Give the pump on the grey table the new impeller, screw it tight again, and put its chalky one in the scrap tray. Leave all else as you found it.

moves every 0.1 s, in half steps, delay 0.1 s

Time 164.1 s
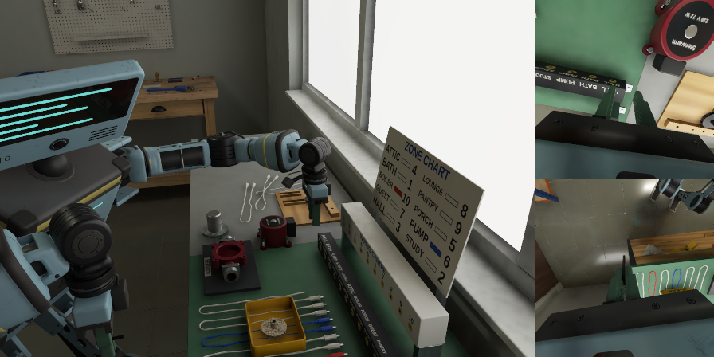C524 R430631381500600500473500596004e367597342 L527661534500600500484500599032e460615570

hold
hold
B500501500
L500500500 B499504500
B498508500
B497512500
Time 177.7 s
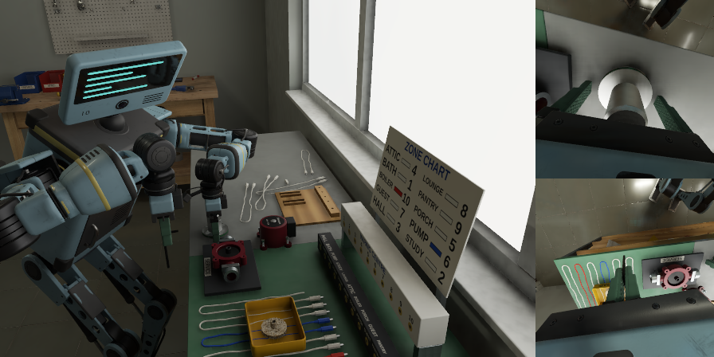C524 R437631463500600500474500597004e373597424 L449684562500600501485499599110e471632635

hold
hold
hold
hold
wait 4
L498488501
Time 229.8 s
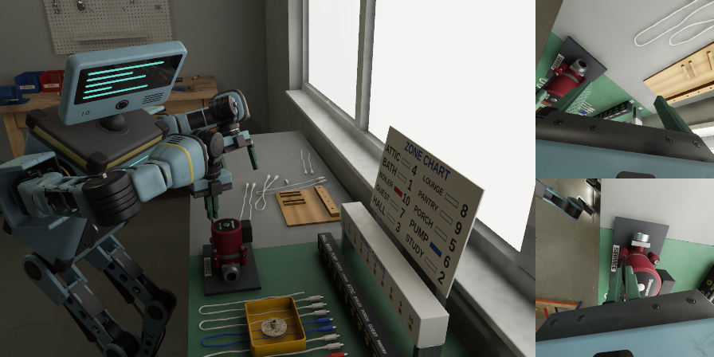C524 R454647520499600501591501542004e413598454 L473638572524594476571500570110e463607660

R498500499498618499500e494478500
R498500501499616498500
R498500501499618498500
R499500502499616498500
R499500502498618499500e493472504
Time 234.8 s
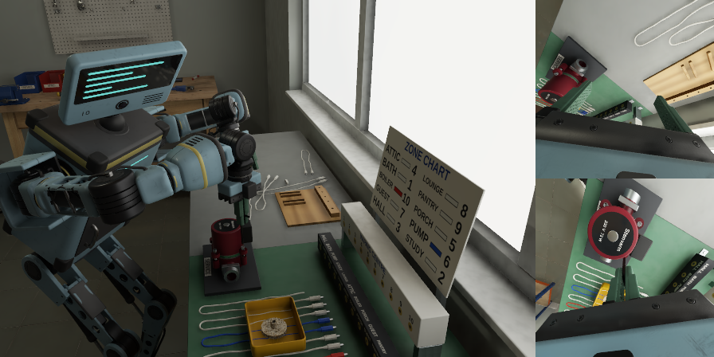C524 R476644505500600500559500581004e415598457 L473638572524594476571500570110e463607660

R501502504500398500500
R501502504500398500500
R499502504500398500500
R499502504500404500500
R499506502498440501500
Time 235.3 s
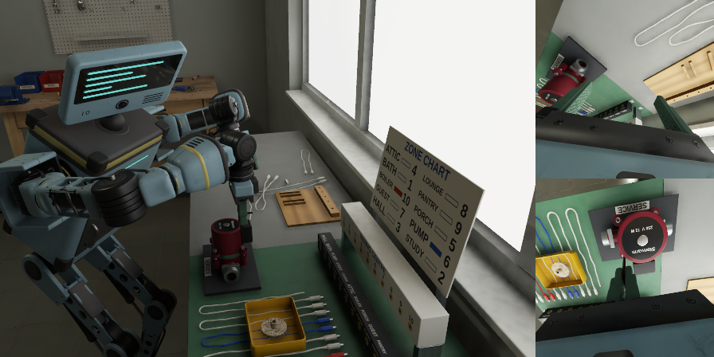C524 R476644506500600500468500595004e416600458 L473638572524594476571500570110e463607660

R498508501
R500510500500496500500
R500510500
R500506500
hold
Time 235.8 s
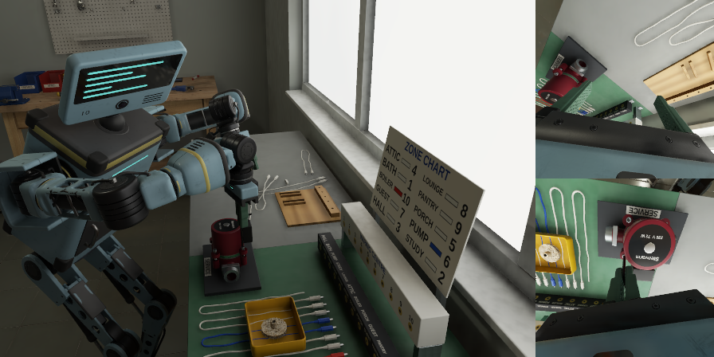C524 R476646506500600500451501587004e416602458 L473638572524594476571500570110e463607660

hold
R501502498500550500500
R503502495500600500500
R503502495500616500500e496488499
R500500494500614500500
R498500494499616498500
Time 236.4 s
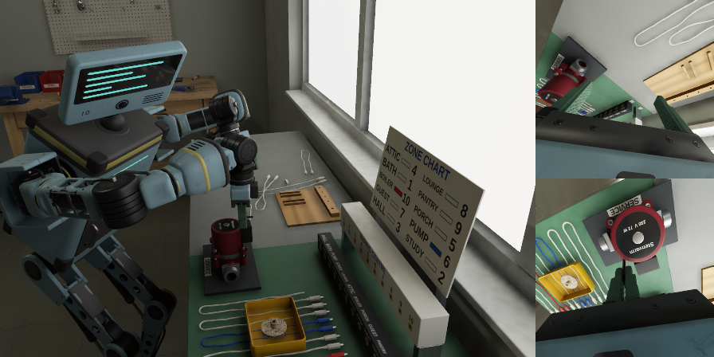C524 R476646505499600500508500600004e416601458 L473638572524594476571500570110e463607660

R498498494499616498500
R497498497499616498500
R497498497498616501500
R498498499498616501500e496486499
R498498499499616498500
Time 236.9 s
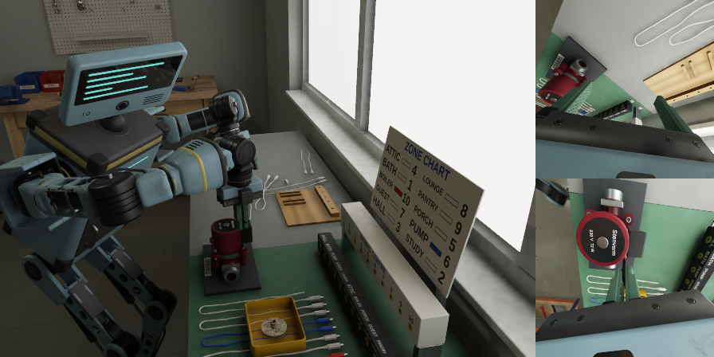C524 R476646504500600500592500538004e415599456 L473638572524594476571500570110e464607660

R496498499499616498500
R496500501500616500500
R497500503498616501500e497482503
R497500503498618501500
R497500505499618498500
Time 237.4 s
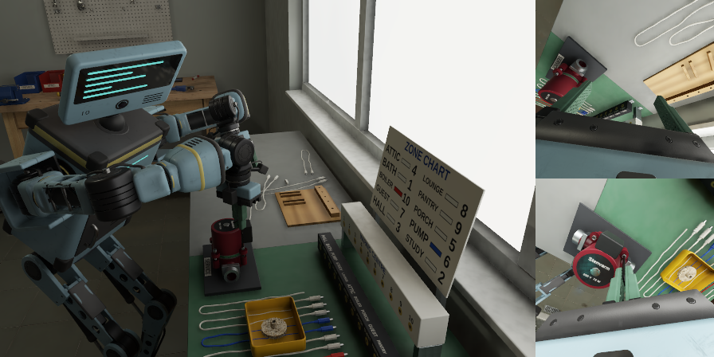C524 R474646504500600500576500435004e414595456 L473638572524594476571500570110e463607660

R499500504499616498500
R501500504500616500500
R501500504500616500500e498480507
R502500506499616498500
R503500505499616498500
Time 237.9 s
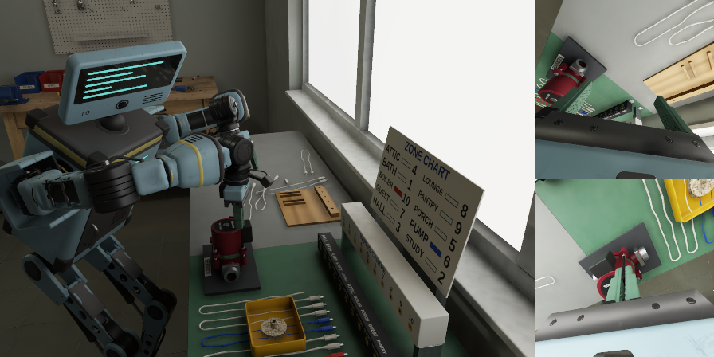C524 R474646505499600500476500403004e413592457 L473638572524594476571500570110e463607660

R505500503499616498500
R505500503500618500500
R507500502500618500500
R507500502499616498500e499480511
R504502501499616498500
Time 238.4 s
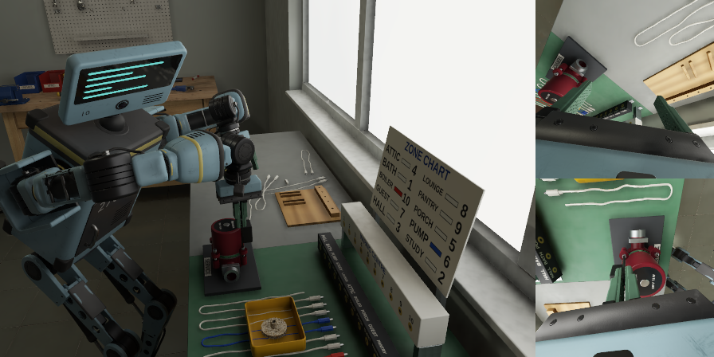C524 R475647506499600500402499478004e413588459 L473638572524594476571500570110e463607660

R504502501499608498500
R504502501500568500500
hold
R502500499502504499500
hold
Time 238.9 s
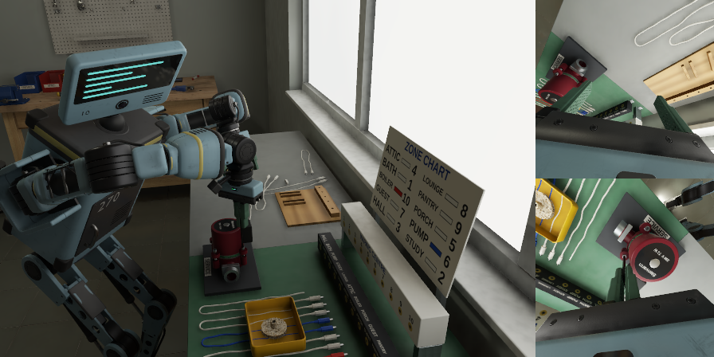C524 R476647506499600499413500550004e413584461 L473638572524594476571500570110e463607660

hold
R501492502
R498486501499492498500
R498488501499450498500
R496494499500406500500
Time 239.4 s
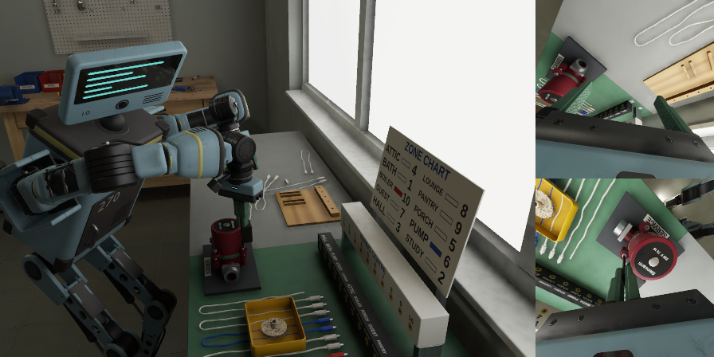C524 R476645506500600500412500548004e413584461 L473638572524594476571500570110e463607660

R496500499501388502500e500510494
R498500499500384500500
R498500499500384500500
R495502497500384500500
R497502497500384500500
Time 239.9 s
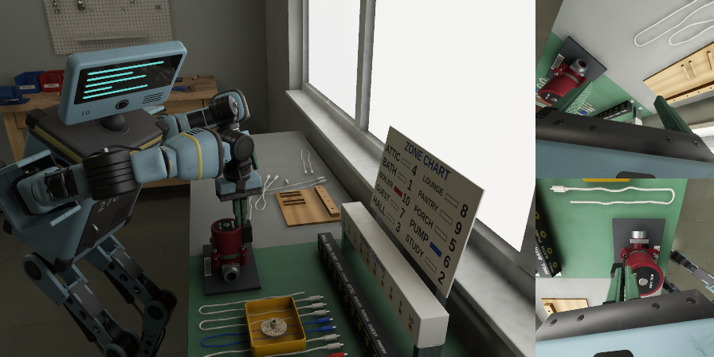C524 R475644506500600500412500452004e413587459 L473638572524594475571500570110e463607660

R499500496500384500500
R499500496500384500500
R499500496500382500500
R501502498500382500500e501510498
R501500498500382500500
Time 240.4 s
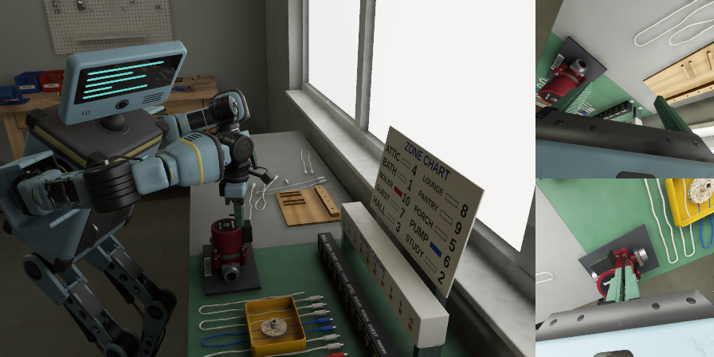C524 R474645505500600500503500400004e414593457 L473638572524594475571500570110e463607660

R501500498500382500500
R501500498500384500500
R503500497500384500500
R504502499500382500500
R504502501500384500500e502508501
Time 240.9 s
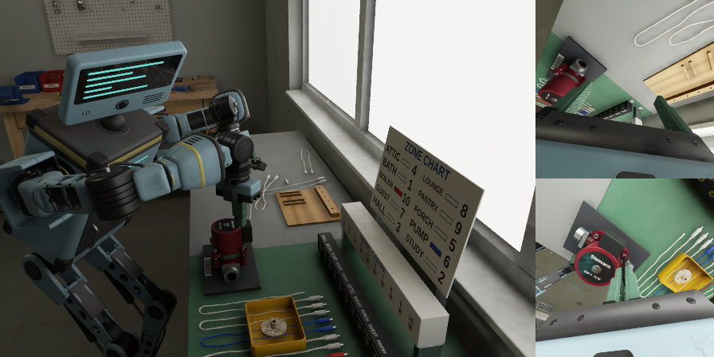C524 R475645504500600500591500459004e414596456 L473638572524594476571500570110e463607660

R502500501500384500500
R502500501501384502500
R502502501501382502500
R502500501500382500500e503502503
R502500501500384500500
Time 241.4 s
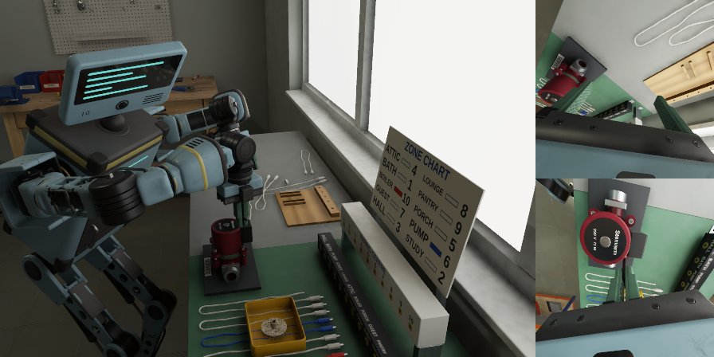C524 R476645505500600500578500563004e415599457 L473638572524594476571500570110e463607660

R501500504500382500500
R501502504500390500500
R501502502500432500500
R500504500500476500500
R500508500
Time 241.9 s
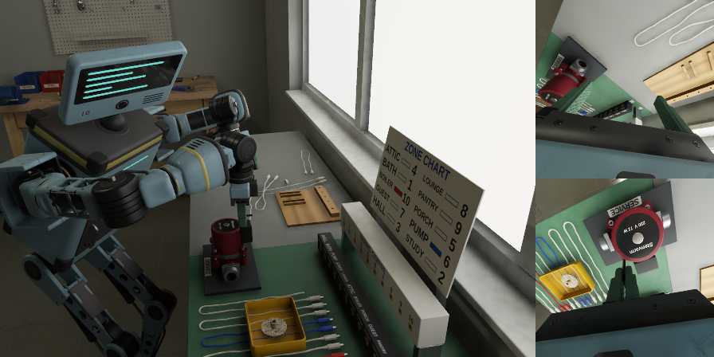C524 R476645505500600500494500600004e416601457 L473638572524594476571500570110e463607660

R500510500
R500508500
hold
hold
R499502498500550500500
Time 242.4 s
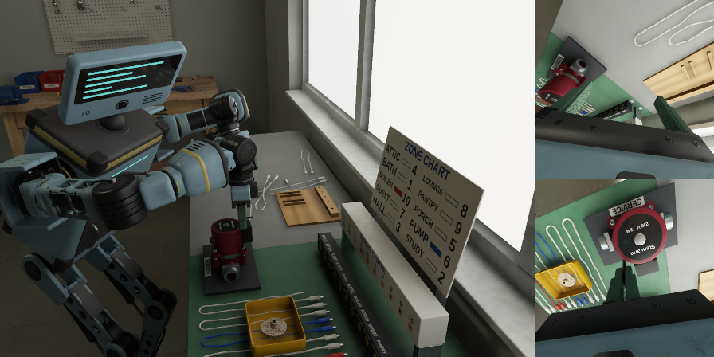C524 R476647505500600500492500600004e416602457 L473638572524594475571500570110e463607660

R499502496500598500500
R499502496500614500500e495486497
R497502497500618500500
R497502497500618500500
R498502499500616500500
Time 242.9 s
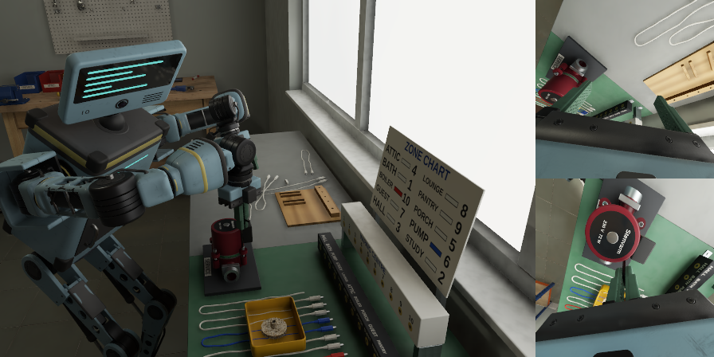C524 R476647504500600500575500567004e415600456 L473638572524594475571500570110e463607660

R498502499500616500500
R496500501500618500500
R496500501500618500500
R497500503500616500500e496482501
R497500503500616500500
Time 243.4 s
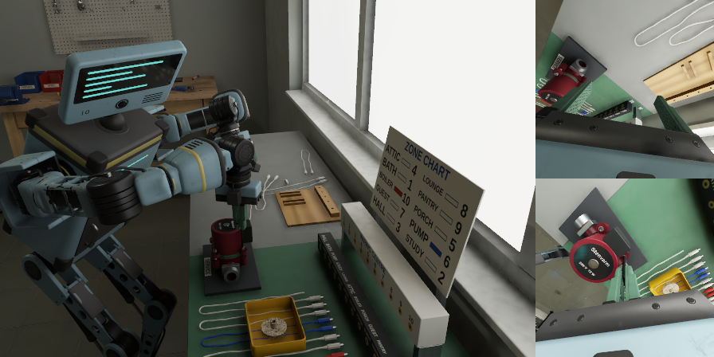C524 R475647504500600500593500463004e414598456 L473638572524594476571500570110e463607660

R499500502500616500500
R499500504500618500500
R499500504500616500500
R499500504499616498500
R501500504500618500500
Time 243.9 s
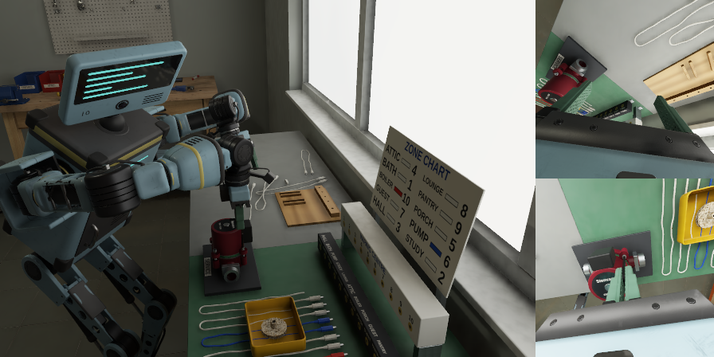C524 R474647505500600500509500400004e414594456 L473638572524594476571500570110e463607660

R503500503500618500500e500482508
R503500505500616500500
R503500503499616498500
R503500503499616498500
R504500501500618500500
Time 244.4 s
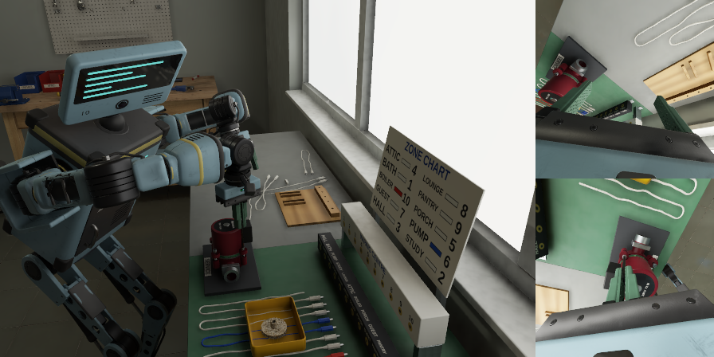C524 R474647506500600500415500447004e414590458 L473638572524594475571500570110e463607660

R504500501500618500500e499480511
R504500501500616500500
R504498501499608498500
R502490501499568498500
R500484500502516499500
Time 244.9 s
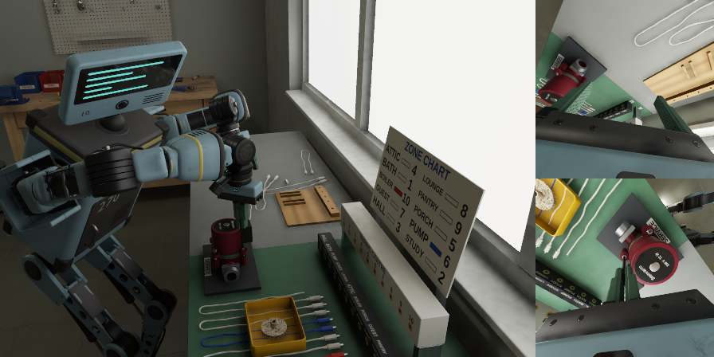C524 R475647506500600499411500546004e413586460 L473638572524594476571500570110e463607660

R500486500502454499500
R498496499500406500500
R496500499500388500500
R496500499500384500500e500512492
R498502499500384500500
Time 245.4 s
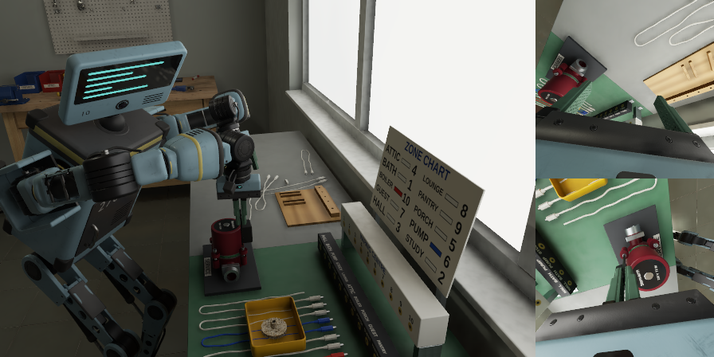C524 R475645506500600500401500483004e413588459 L473638572524594475571500570110e463607660

R498500499500384500500
R497502497500384500500
R497500497500384500500
R499502496500382500500
R499500498500384500500e501508498
